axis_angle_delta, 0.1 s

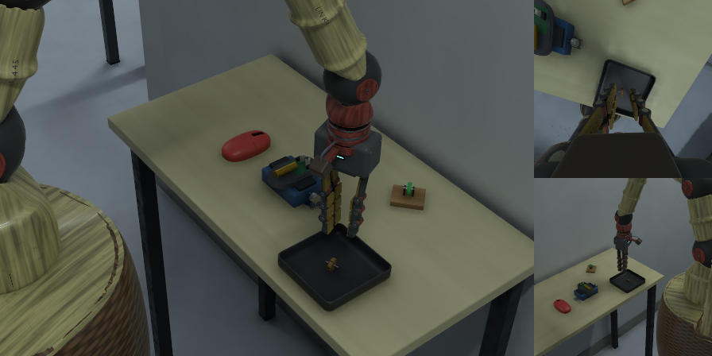R 494 -253 98, 1 0 -100, 4 -100 0, 26. Camera -457 -736 1063, 64 42 -64, 55 -83 0

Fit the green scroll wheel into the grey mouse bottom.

position: 4.6 -0.4 0.6; rotation: 0.04 0.11 0.99 4.4
